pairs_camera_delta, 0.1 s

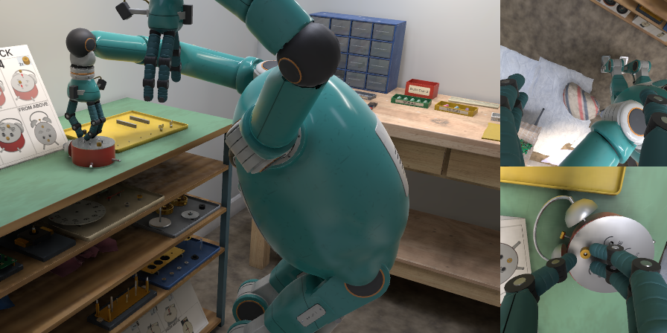R -432 -88 1535, -6 93 36, 92 19 -35, 14, tips 0 -17 145, 12 15 146, -12 14 146. L -143 -144 1005, -6 93 36, 11 -35 93, 126, tips 0 75 145, 12 -74 147, -12 -74 147. Base. Camera 559, 6 -93 -36

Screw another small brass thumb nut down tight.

R: position x=+0 y=+0 z=+0 grip=-8 thumb thumb_x=+0 thumb_y=+5 thumb_z=+0 index index_x=+0 index_y=-4 index_z=+0 middle middle_x=+0 middle_y=-4 middle_z=+0 | L: position x=+0 y=+0 z=+0 | base forward=+0 left=+0 turn_left=+0.0
